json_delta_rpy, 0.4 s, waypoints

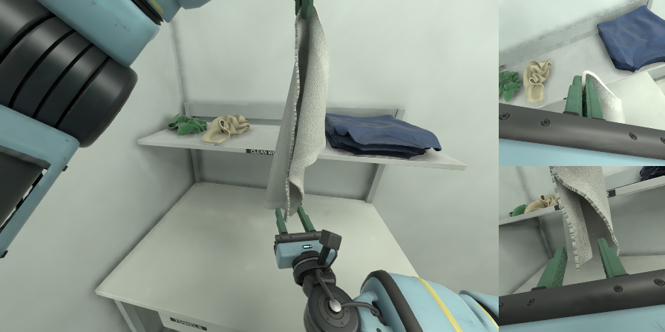R 509 -9 1140, 95 30 13, 30 -95 1, 46. L 560 6 1554, 86 -9 -50, -34 -84 -43, 3. Base. Head 12 26. Camera 145 19 1440, 88 18 -43, 20 -98 0

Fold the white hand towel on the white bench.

{"right": {"position": {"x": 0.0, "y": 0.3, "z": -0.8}, "rotation": {"roll": 0.0, "pitch": 0.2, "yaw": 0.2}, "grip": 0.05}, "left": {"position": {"x": 0.1, "y": 0.1, "z": 0.2}, "rotation": {"roll": 0.0, "pitch": -0.1, "yaw": 0.0}, "grip": 0.00}, "head": {"pan": 0.1, "tilt": 0.0}}
